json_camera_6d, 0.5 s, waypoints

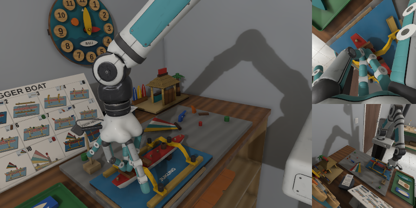R -79 158 538, 6 94 35, 67 -30 69, 0, tips 0 -5 146, 108 -35 134, 6 4 150, -6 4 150, -111 -36 131. Base. Camera 432, -6 -94 -35
{"arm": {"position": [-0.079, 0.158, 0.538], "rotation": [-0.744, -0.191, 0.641, 0.666, -0.296, 0.685], "gripper": 0.000, "thumb": [0.000, -0.005, 0.146], "index": [0.108, -0.035, 0.134], "middle": [0.006, 0.004, 0.150], "ring": [-0.006, 0.004, 0.150], "little": [-0.111, -0.036, 0.131]}, "base": [0.000, 0.000, 0.000]}

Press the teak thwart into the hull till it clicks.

{"arm": {"position": [-0.076, 0.177, 0.543], "rotation": [-0.743, -0.186, 0.642, 0.666, -0.296, 0.685], "gripper": 0.000, "thumb": [0.000, 0.003, 0.140], "index": [0.093, -0.030, 0.144], "middle": [-0.003, -0.004, 0.143], "ring": [0.003, -0.004, 0.143], "little": [-0.099, -0.033, 0.139]}, "base": [0.000, 0.000, 0.000]}
